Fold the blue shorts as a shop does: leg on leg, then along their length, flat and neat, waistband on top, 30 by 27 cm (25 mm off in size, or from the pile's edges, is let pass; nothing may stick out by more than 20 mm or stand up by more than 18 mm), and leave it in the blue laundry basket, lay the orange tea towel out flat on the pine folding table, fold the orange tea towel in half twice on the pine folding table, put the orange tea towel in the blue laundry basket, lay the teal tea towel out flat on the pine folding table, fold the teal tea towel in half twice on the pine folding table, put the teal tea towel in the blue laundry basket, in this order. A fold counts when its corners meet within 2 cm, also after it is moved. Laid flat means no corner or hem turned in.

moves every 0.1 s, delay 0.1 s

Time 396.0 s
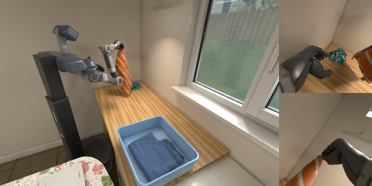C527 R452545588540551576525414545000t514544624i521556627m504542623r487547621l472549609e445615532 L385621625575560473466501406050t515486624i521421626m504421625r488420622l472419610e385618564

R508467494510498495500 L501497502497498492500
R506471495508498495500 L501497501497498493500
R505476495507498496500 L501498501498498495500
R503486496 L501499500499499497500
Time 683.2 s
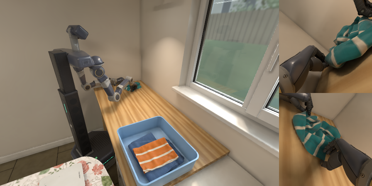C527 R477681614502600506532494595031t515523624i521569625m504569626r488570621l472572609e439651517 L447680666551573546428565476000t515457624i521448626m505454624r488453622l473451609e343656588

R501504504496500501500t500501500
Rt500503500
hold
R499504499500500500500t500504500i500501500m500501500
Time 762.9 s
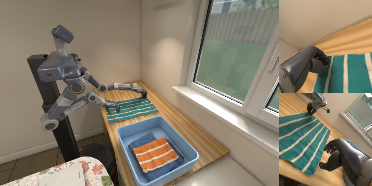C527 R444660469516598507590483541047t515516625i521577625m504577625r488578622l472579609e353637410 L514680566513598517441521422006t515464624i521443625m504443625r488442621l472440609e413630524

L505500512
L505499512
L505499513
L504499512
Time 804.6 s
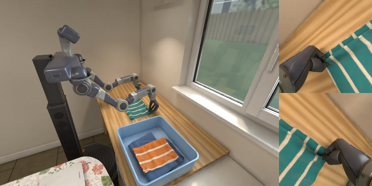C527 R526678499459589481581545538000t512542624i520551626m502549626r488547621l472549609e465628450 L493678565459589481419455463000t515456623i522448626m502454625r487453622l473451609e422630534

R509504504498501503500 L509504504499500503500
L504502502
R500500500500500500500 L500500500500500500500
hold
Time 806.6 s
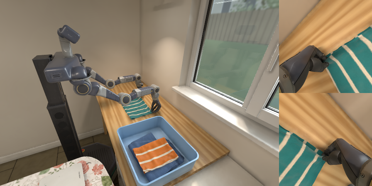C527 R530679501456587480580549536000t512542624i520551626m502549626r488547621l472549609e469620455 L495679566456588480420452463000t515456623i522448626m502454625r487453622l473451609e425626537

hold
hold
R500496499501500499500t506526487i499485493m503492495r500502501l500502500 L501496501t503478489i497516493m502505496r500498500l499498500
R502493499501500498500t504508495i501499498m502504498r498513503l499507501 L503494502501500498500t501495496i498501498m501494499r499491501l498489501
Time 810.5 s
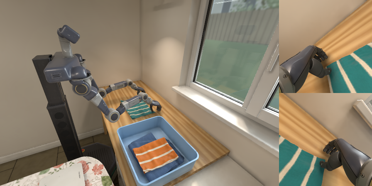C527 R537680503512599506590486541037t515521624i521572625m504572625r487573621l473575609e447646439 L505680572512599506410514459037t515479624i521428625m504427625r487428622l472425609e404646528

R499503499 L499503500
R499503499 L499503500
R499503500 L499505500
R499504500
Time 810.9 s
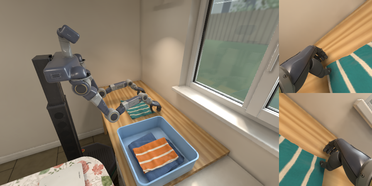C527 R536680503513599506590486541036t515522624i521572625m504572625r487573621l473575609e447646439 L505680571513599506410514459037t515479624i521428625m504427625r487428622l472425609e404646528

L499505500500500500500
hold
L499504500t500499500
hold
hold
Rt500499501
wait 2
R499495500 L499494500
R499487499t500498500 L499486500
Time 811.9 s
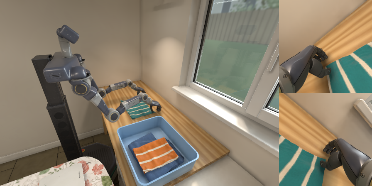C527 R536680503512599506590486541036t515522625i521572625m504572625r487573621l473575609e448646439 L505680571513599506410514459036t515479624i521428625m504427625r487428622l472425609e404646528

R499482500501498499500t500499500 L500482500500503499500
R495484500501497498500 L498485498500506498500
R490487500501495498500t500501500 L497488498499509497500t500501500
R484489502501494498500 L497492498498511497500
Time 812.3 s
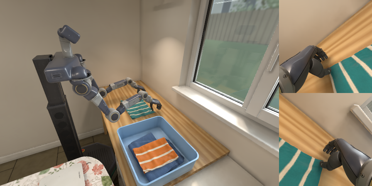C527 R535674503513599507588485544037t515520625i521572625m504572625r487573621l473575609e447646438 L505674571514599504408515464036t515478624i521428625m504427625r487428622l472425609e405646529

R477489504501493498500 L499493497498512497500
R470491505501493499500 L499494494498513497500
R464492507501493499500 L498493493498514496500
R458492508501492498500 L498494492497514496500
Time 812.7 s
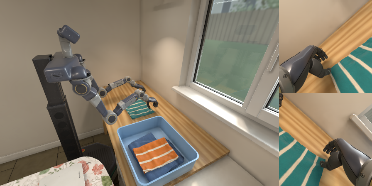C527 R525670505515598510583482553036t515521625i521572625m504572625r487573621l473575609e440650435 L505671569519598498403518482037t515479624i521428625m504427625r487428622l472425609e404646531

R454493510502491498500 L498495492497515497500
R452495511502491498500 L498496491497515496500
R453496513501492498500 L499498491497515496500
R456497513501492499500 L499499493498515496500
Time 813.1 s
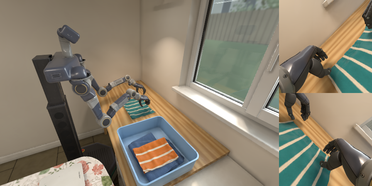C527 R505667511517597514575478563036t515521625i521572625m504572625r487573621l473575609e428655433 L504669565523597489403524503037t515479624i521428625m504427625r487428622l472425609e405645535

R461499515502490499500 L499498494497515497500
R466500516502489499500 L500499495497514498500
R468500517501489499500 L501499495497513499500
R469500519501488499500 L500500495497512500500
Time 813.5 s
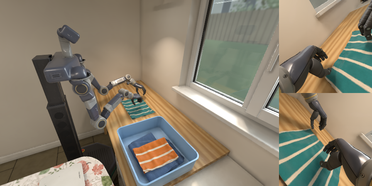C527 R488667518517597519564475572036t515521625i521572625m504572625r487573621l473575609e422656431 L505669562524595480407528524037t515479624i521428625m504427625r487428622l472425609e408642539

R471500521502488499500 L500500496497512501500
R472501522502489500500 L500500496497511501500
R473502523501490500500 L501499496497511500500
R475502523501490499500 L500500496498511500500
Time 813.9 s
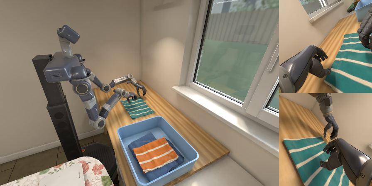C527 R476667528514596524550473582036t515521625i521572625m504572625r487573621l473575609e422656432 L505669560518594472412529539037t515479624i521428625m504427625r487428622l472425609e413637544

R478502523502490499500 L500499496498510500500
R479502523502491499500 L500500497498509500500
R481503522501492500500 L501500497498508500500
R483503520501492500500 L501500497498508501500
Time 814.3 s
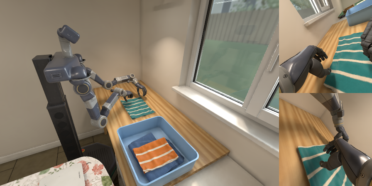C527 R466668539512596527538471588036t515521625i521572625m504572625r487573621l473575609e426655435 L505670559513593466419530551037t515479624i521428625m504427625r487428622l472425609e417631549

R485502518501493500500 L500500498498507501500
R488502515501494499500 L500500498499506500500
R492502509
R497500502
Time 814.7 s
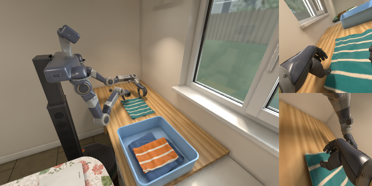C527 R460670547510595529528470591036t515521625i521572625m504572625r487573621l473575609e429654437 L506670558509592463424531558037t515479624i521428625m504427625r487428622l472425609e420625552

hold
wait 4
R500500499
hold
hold
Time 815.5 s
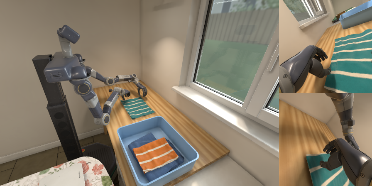C527 R460670547510595529529469591036t515521625i521572625m504572625r487573621l473575609e429654437 L506670558509592463424531558037t515479624i521428625m504427625r487428622l472425609e420625552

hold
R499504499 L499504499
R499509499 L499509499
R499511499 L499510499
R499510499 L498510499
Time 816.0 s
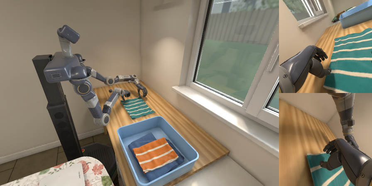C527 R460673547510595529528469591036t515521625i521572625m504572625r487573621l473575609e427655437 L506673558509592463424531558037t515479624i521428625m504427625r487428622l472425609e420624553

R499510499 L498510498
R499510499 L499509498
R499506499 L499505498
hold
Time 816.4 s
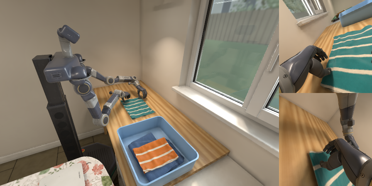C527 R460677547510595529529469591036t515521625i521572625m504572625r487573621l473575609e426655436 L505677558509592463424531558037t515479624i521428625m504427625r487428622l472425609e421623554

hold
hold
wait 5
R499502499 L499501499
R499506499 L499504499
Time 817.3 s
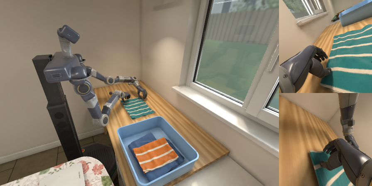C527 R460677547510595529529469591036t515521625i521572625m504572625r487573621l473575609e426655436 L505677558509592463424531558037t515479624i521428625m504427625r487428622l472425609e421624554

R499507499 L499503499
R499504500
R498503499
L499500499
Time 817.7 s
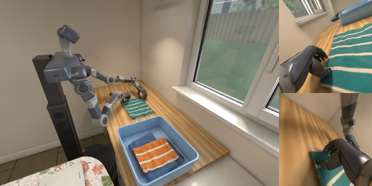C527 R460679547510595529528469591036t515522625i521572625m504572625r487573621l473575609e426655436 L506679558509592463424531558037t515479624i521428625m504427625r487428622l472425609e421622555

R499502499t501499500
L499500499
L498500499
Rt501498500
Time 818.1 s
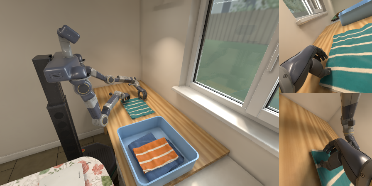C527 R460679547510595529528469591035t515522624i521572625m504572625r487573621l473575609e426655436 L506679558509592463424531558037t515479624i521428625m504427625r487428622l472425609e421622555

hold
R499501500 L499500499
Rt501498500
hold
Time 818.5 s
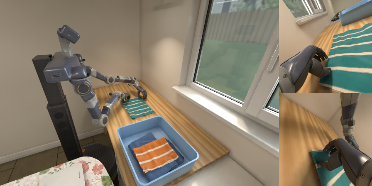C527 R460679547510595529528469591036t515522624i521572625m504572625r487573621l473575609e426655436 L506679558509592463424531558036t515479624i521428625m504427625r487428622l472425609e421622555

hold
L497500502500499500500
R499501499501501501500 L493500508500497500500
R500502499501503501500 L491501513500496499500
R500502499500503501500 L490501514501495499500t499502501
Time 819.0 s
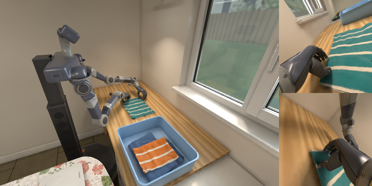C527 R460679547509595530530469590036t515522624i521572625m504572625r487573621l473575609e425655435 L504680560510592463423531556035t516477624i521428625m504427625r487428622l472425609e419625555

R499502499500503501500t501498501 L489501513501495500500
R499502499500503501500 L489502513500495500500
R499502499500503501500 L489502513500495500500t498505501
R500502500500503501500 L489502512501495500500
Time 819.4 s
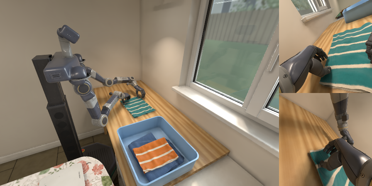C527 R460679547510595529534469589035t515522624i521572625m504572625r487573621l473575609e425655436 L500680567514592465419531550032t516475624i521428625m504427625r487428622l472425609e415630554

R500502499501502501500 L488502512501495500500t497507501
R499502499501502501500 L487502512501495499500t497508501
R499503499500503501500t501497500 L486503511501495499500t497509500
R499502499500503501500 L486503511500495500500t497510500
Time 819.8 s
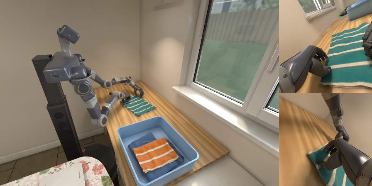C527 R461679547509595530538469587035t515522624i521572625m504572625r487573621l473575609e424655436 L496680572517593467416531544032t516475624i521428625m504427625r487428622l472425609e410636552

R499502499500503501500 L485503511500495500500
R499502499501503501500t501496501 L485502510501495500500t497511501
R499502499501503501500 L485503508501495500500
R499502499500503501500t501495501 L484503508500496500500t497510501
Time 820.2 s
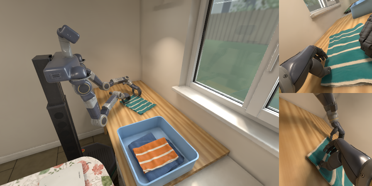C527 R461680547509595530542469585035t515523624i521572625m504572625r487573621l473575609e423656435 L490680577520593470413531537035t515477624i521428625m504427625r487428622l472425609e406640550

R499502498500503501500 L483503508500496500500t498511501
L484503507501495500500
R499503498500503500500 L483503506501495500500
R499503498500503501500t500494501 L482503506500495500500
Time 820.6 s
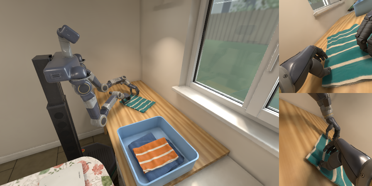C527 R461680546509595530546469583035t516522624i521572625m504572625r487573621l473575609e423656435 L484679581523593472410531531036t515478624i521428625m504427625r487428622l472425609e401644548

R499502498500502501500 L486503504500496500500t498510501
L493503501
R499503499 Lt498510501
Rt499495500
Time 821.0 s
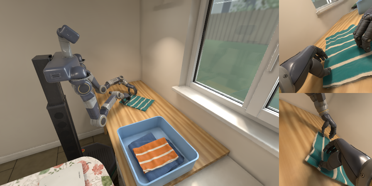C527 R461679546510595530548469582036t516521625i521572625m504572625r487573621l473575609e423656435 L480679583524593474409531527037t514479624i521428625m504427625r487428622l472425609e399646547

Lt499509501
L498504499t499509501
R498503499500498500500 L494504500500499500500
R497502498500494500500 L487503502500496500500t499509501
R496502498500491500500 L483502503499494501500
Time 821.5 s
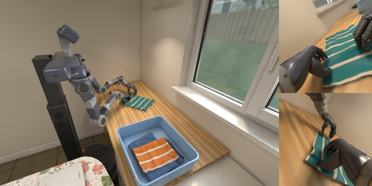C527 R460679546508595531544469584036t515521624i521572625m504572625r487573621l473575609e423656435 L478679584525593474408531524037t515479624i521428625m504427625r487428622l472425609e397647545

R496502498500490500500t499495501 L481502503499493500500t499509501
R496502498500490500500 L481503503500493500500t499508501
R496502498500490500500 L481503501500494500500t499507501
R496502498500490500500 L481502500500494500500
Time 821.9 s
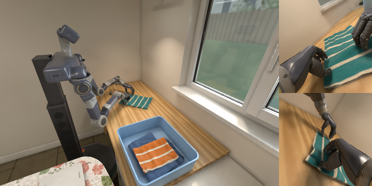C527 R459679546504595532531469590036t515522625i521572625m504572625r487573621l473575609e424656434 L470679585527593477406531515038t515480625i521428625m504427625r487428622l472425609e391651541

R496502498500490500500 L481502499499493500500
R496502498500491500500 L482503498499494500500t499506500
R496502498499491500500t500494500 L481502497500494500500
R495502497499491500500 L481502497500494500500t500505500
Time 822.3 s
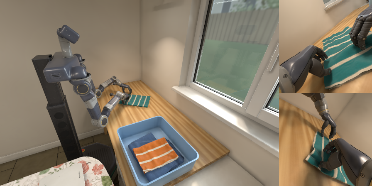C527 R457679545500595532518469593037t515521625i521572625m504572625r487573621l473575609e426655434 L462679585530593480405531505038t514481625i521428625m504427625r487428622l472425609e385654536

R495502497500492501500 L481502497500494500500
R495502497500492501500 L481502497500494500500t500504500
R495502497500492500500 L482502497499494500500
R495501497500492500500t500496501 L482502496499494500500t500504500
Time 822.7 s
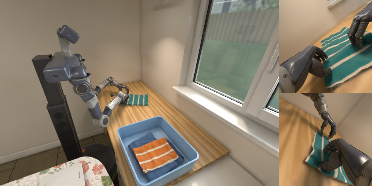C527 R455679544496595531507469595038t514520624i521572625m504572625r487573621l473575609e428655434 L454679585531593482405531497038t515480625i521428625m504427625r487428622l472425609e378656531

R495501496500492500500t501496501 L482502496500494500500t500504500
R495502495500493500500t501502500i500498500r500494500l500494500 L482502494500494500500
R495502495500494500500t501501500i499500500r500500501l500500501 L482502493500494500500t499504501
R494501495500494500500l500501500 L483501492500494500500t499504501
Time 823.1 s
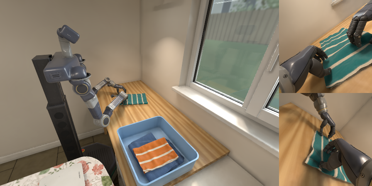C527 R454680543492595531497469595035t515522624i521571625m504572625r487570621l472572609e429654434 L447679583533593485406531488037t515479624i521428625m504427625r487428622l472425609e370657525

R494500495500494500500i500501500r500503500 L483502490500495500500t499504501
R494501494500494500500 L483502490500495500500
R494501494500494500500t501498500 L484502490500495500500
R493500494500494501500t501497501 L484502489499495500500
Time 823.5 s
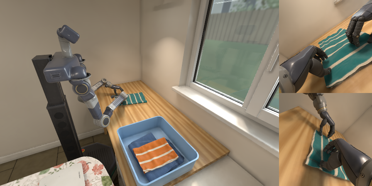C527 R451680541490595530488469594035t515523624i521572626m504572625r487573621l472575609e429654433 L440679580534593488407531480036t515478625i521428625m504427625r487428622l472425609e361657519

R492500494500496500500 L484502489
R492501493500497500500t501497501 L484502490500498500500
R491501492500497500500 L484502490500498500500
R490500492500498500500t501496500 L485502489500498500500t500505500
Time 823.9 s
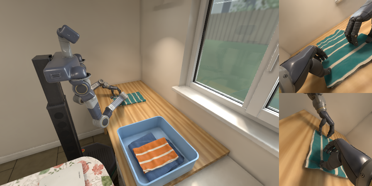C527 R448679539488595529484469594035t515523625i521572626m504572625r487573621l472575609e428655433 L434679576534593489408531476036t515478625i521428625m504427625r487428622l472425609e355656515

R489500491500498500500 L485502489500498500500
R488501491500498500500t500496500 L485502488
R488501491500497500500 L485502488500498500500
R490500493 L488502490
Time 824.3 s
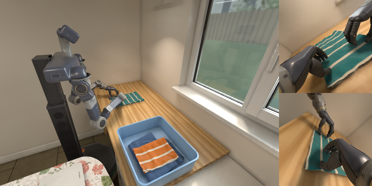C527 R443679534487595529480469593036t515521624i521572626m504572625r487573621l472575609e423656430 L427679571535593491409531473036t515478624i521428625m504427625r487428622l472425609e345653507

R495500496
Lt501506501
hold
hold
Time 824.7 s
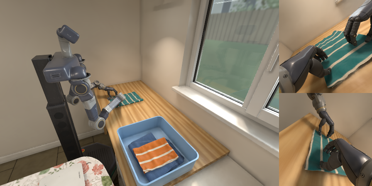C527 R442679534487595528479469593037t515520624i521572626m504572625r487573621l472575609e421656430 L425679570535593491409531473037t515479624i521428625m504427625r487428622l472425609e344652506

R500501499t501498501
R501501499 L500502498 B499501500
R502501498 L502502497 B498502500
R503501498t500498500 L503502497 B498503500
R504501498 L504502497t500504500 B497504500
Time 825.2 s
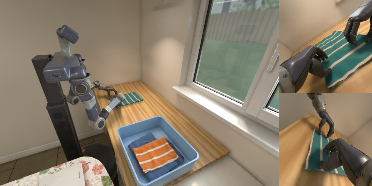C527 R442679533487595528479469593036t516522625i521572626m504572625r487573621l472575609e421656430 L425679570535593491409531473037t515479624i521428625m504427625r487428622l472425609e343652507

R506501497 L506502496 B496506500
R507500496 L507502495 B495507500
R508500496t499498500 L508502495t500504501 B494507500
R509501495t499498500 L509502495 B494507500
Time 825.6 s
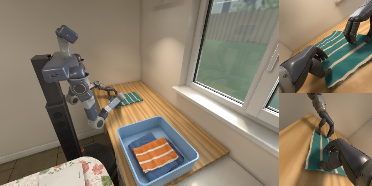C527 R442679534487595528479469593037t516521624i521572626m504572625r487573621l472575609e418656432 L425679570535593491409531473037t515479624i521428625m504427625r487428622l472425609e339652509

R510501494 L510502494t500504501 B493509500
R511500494 L511502494 B492510500
R511500495 L512502494 B492510500
R512500494 L512502493 B492510500
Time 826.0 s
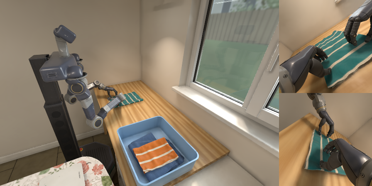C527 R442679533487595528479469593036t515521624i521572626m504572625r487573621l472575609e415656434 L425679570535593491409531473037t515479625i521428625m504427625r487428622l472425609e335652512

R513500493 L513502492t499503500 B491511500
R514500493 L514502492 B490512499
R513500493t499498501 L514502492 B490513499
R514500493 L515502492 B490513500
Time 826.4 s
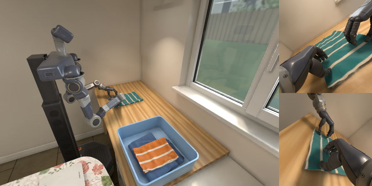C527 R442679533487595528479469593036t515521624i521572626m504572625r487573621l472575609e411655437 L425679570534593491409531473037t515479624i521428625m504427625r487428622l472425609e329653517

R514501492 L515502491 B490513500
R514501492 L515502491 B490513500
R514501492 L515502491 B490513500
R515501493 L515502492 B490513500
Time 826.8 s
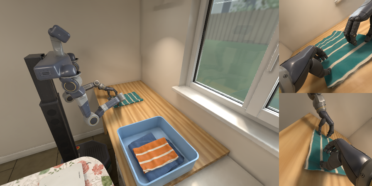C527 R442679533487595528479469593036t515521625i521572626m504572625r487573621l472575609e407655440 L425679570535593491409531473037t515479624i521428625m504427625r487428622l472425609e324653523

R514501493t500498500 L515502492 B490512500
R514501493 L515502492t500503501 B490512500
R514501493 L515502492 B491512500
R513501493 L514502492 B491512500
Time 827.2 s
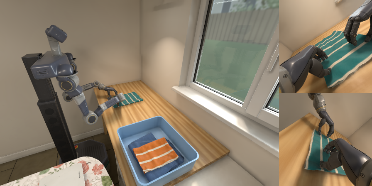C527 R442679533487595528479469593036t515522625i521572626m504572625r487573621l472575609e404654443 L425679570535593491409531473037t515479624i521428625m504427625r487428622l472425609e320654528

R512501494 L513503492 B491512500
R512501493t499498500 L513503492t501502500 B491511500
R511501494 L512503493 B492510499
R510501495 L511502493 B493509499
